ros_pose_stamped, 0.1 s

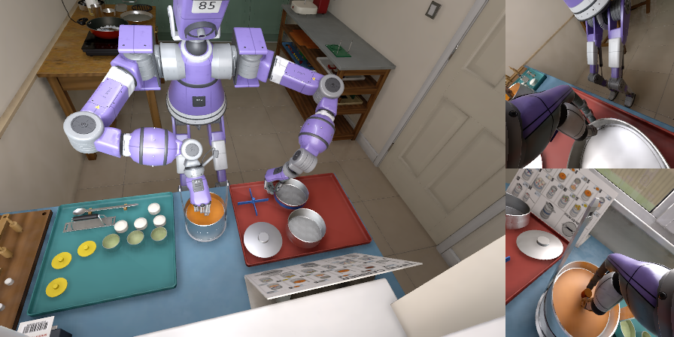R 467 -24 100, 1 2 -100, 100 9 1, 7, tips 15 32 124, 16 63 125, 7 45 62, -10 43 55. L 367 273 40, 7 12 -99, 49 86 14, 3, tips 15 -38 125, 21 -57 125, 4 -53 126, -13 -51 121. Base. Camera 990 -51 879, -65 22 -73, 22 97 10
right_pose: {position: {x: 0.4672, y: -0.0244, z: 0.1004}, orientation: {x: -0.673, y: -0.740, z: -0.008, w: 0.003}}
right_gripper: {position: 0.0072}
right_thumb: {thumb_x: 0.0152, thumb_y: 0.0316, thumb_z: 0.1239}
right_index: {index_x: 0.0156, index_y: 0.0630, index_z: 0.1253}
right_middle: {middle_x: 0.0068, middle_y: 0.0448, middle_z: 0.0623}
right_ring: {ring_x: -0.0101, ring_y: 0.0429, ring_z: 0.0555}
left_pose: {position: {x: 0.3668, y: 0.2732, z: 0.0405}, orientation: {x: 0.254, y: 0.964, z: 0.069, w: 0.018}}
left_gripper: {position: 0.0026}
left_thumb: {thumb_x: 0.0148, thumb_y: -0.0377, thumb_z: 0.1248}
left_index: {index_x: 0.0214, index_y: -0.0574, index_z: 0.1250}
left_middle: {middle_x: 0.0036, middle_y: -0.0533, middle_z: 0.1261}
left_ring: {ring_x: -0.0127, ring_y: -0.0515, ring_z: 0.1212}
base: {forward: 0.0000, left: 0.0000, turn_left: 0.000}

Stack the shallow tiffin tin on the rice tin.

right_pose: {position: {x: 0.4674, y: -0.0246, z: 0.1003}, orientation: {x: -0.673, y: -0.740, z: -0.008, w: 0.003}}
right_gripper: {position: 0.0119}
right_thumb: {thumb_x: 0.0152, thumb_y: 0.0276, thumb_z: 0.1239}
right_index: {index_x: 0.0156, index_y: 0.0670, index_z: 0.1253}
right_ring: {ring_x: -0.0100, ring_y: 0.0429, ring_z: 0.0554}
left_pose: {position: {x: 0.3670, y: 0.2734, z: 0.0404}, orientation: {x: 0.254, y: 0.965, z: 0.069, w: 0.018}}
left_gripper: {position: 0.0016}
left_thumb: {thumb_x: 0.0148, thumb_y: -0.0365, thumb_z: 0.1245}
left_index: {index_x: 0.0214, index_y: -0.0534, index_z: 0.1250}
left_middle: {middle_x: 0.0037, middle_y: -0.0528, middle_z: 0.1257}
left_ring: {ring_x: -0.0126, ring_y: -0.0512, ring_z: 0.1211}
